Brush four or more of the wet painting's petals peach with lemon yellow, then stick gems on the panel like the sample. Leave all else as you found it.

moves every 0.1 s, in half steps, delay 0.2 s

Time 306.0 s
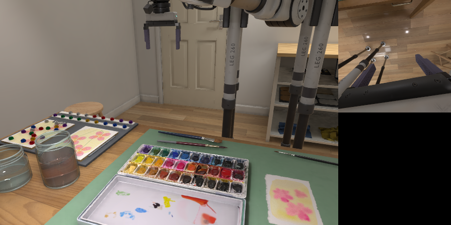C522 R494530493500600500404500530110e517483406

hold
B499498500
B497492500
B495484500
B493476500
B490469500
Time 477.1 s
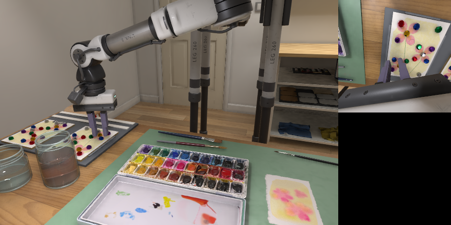C522 R447580410500600500400500502020e532494392

R461494602
R460496610
R458500609
R458502608
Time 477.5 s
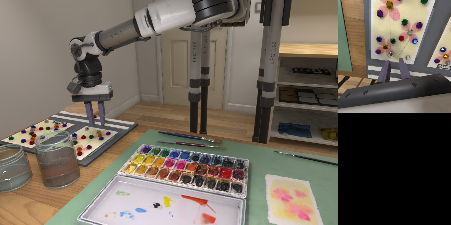C522 R441578425500600500400500502023e522493395

R463504596
R472512577
R482514548
R491510521
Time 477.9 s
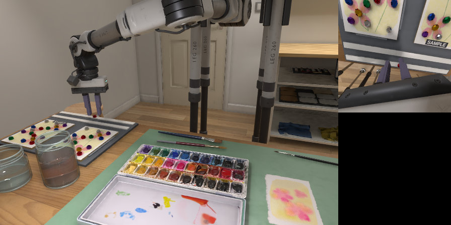C522 R432579449500600500400500502023e508495403

hold
hold
hold
hold
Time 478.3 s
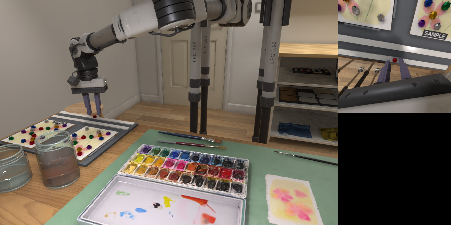C522 R430581453500600500400500502023e503496406

R500510500
R500520500500502500476
R500518500
hold
hold
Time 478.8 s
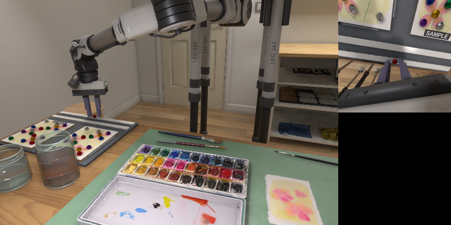C522 R431583453500600500400500503023e503497406

hold
hold
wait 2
R500484500
R501472496500498500500
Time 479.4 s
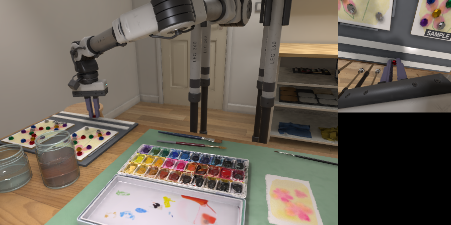C522 R430583453500600500400500503012e503498406

R501474478500488500500
R502484456500476500500
R503492430500468500500
R506494408500462500500
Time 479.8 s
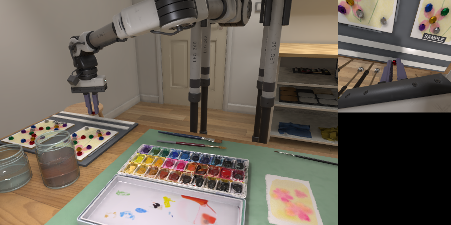C522 R431579450500600500400500497012e504496405

R507498398500460500500
R505500396500460500500
R505502398500460500500
R505500396500458500500
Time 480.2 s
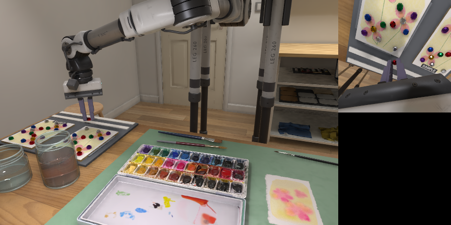C522 R432578434500600500403500474012e512495400

R505500396498458500500
R505502400498460500500
R505506418500464500500
R504510438500470500500
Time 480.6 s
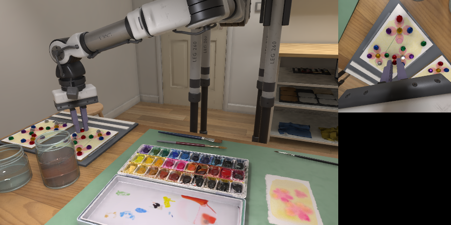C522 R433578411500600500417500445012e519495397

R502516468
R499518490498494500500
R500514500
R500504500500500500500
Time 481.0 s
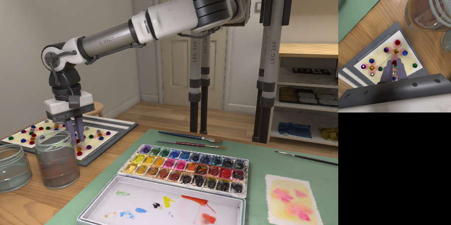C522 R434581400500600500427500431012e521497396

hold
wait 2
R500502500
R502504500
R502506500
